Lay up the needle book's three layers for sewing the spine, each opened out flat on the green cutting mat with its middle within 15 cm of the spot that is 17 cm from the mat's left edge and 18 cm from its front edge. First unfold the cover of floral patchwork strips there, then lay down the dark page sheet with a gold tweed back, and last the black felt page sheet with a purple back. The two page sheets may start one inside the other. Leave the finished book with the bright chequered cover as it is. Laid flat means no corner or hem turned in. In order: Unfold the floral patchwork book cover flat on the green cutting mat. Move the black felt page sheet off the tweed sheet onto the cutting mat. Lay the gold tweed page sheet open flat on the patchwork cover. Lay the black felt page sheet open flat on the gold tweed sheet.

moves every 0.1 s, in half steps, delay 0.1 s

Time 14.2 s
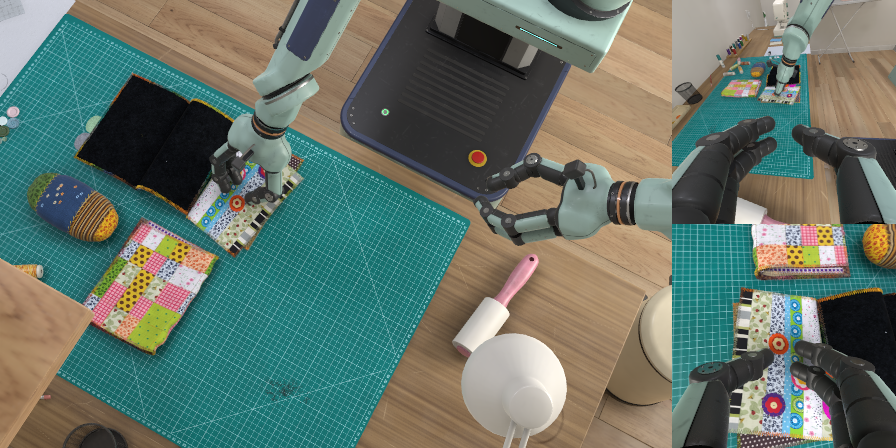C570 R469839383469592474421491561023t500475677i515523678m485519677e528708444 L569777356422557526535506593020t500522676i515479678m485479678e653689407

R498488504t500490500i500507500m500524503
R505480503t500489500i500510500m500526501
R518474503i500510500m500515499
R532480507501500502500t500497500m500498498
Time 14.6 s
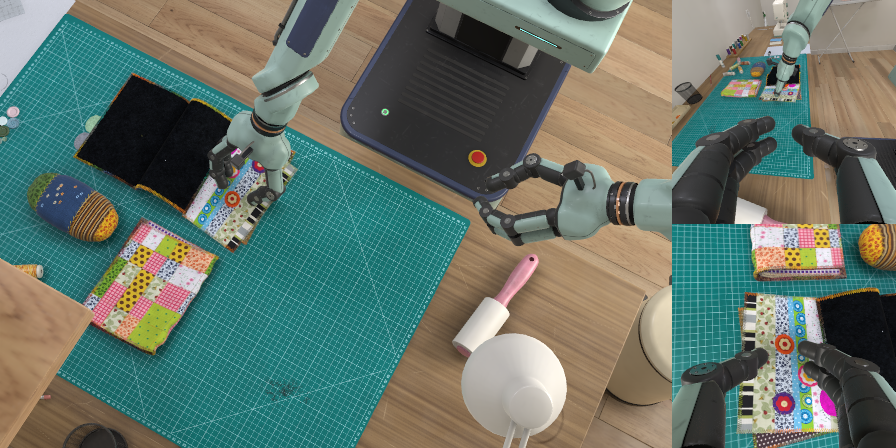C570 R469837384469592474421491561047t500466677i515529678m485542681e529706445 L569777356422557526535506593020t500522676i515479678m485479678e653689407

R539488509m500490498 L500500500
R540496508501500502500m500489499
R538498508
R528498505501500502500
